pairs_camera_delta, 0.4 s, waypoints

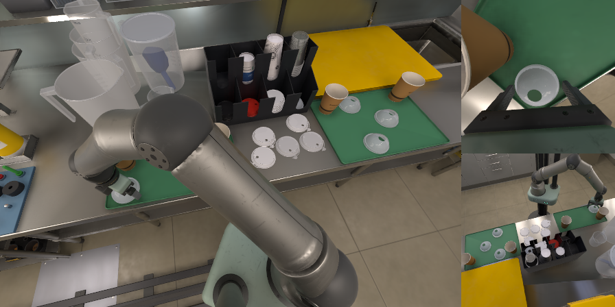R -369 123 677, -8 46 88, 89 43 -14, 100. Base. Head 20 60. Camera 672, 0 -50 -87

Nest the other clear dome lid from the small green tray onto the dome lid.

position x=+0 y=+0 z=+0 grip=-30 | base forward=+0 left=+0 turn_left=+0.0
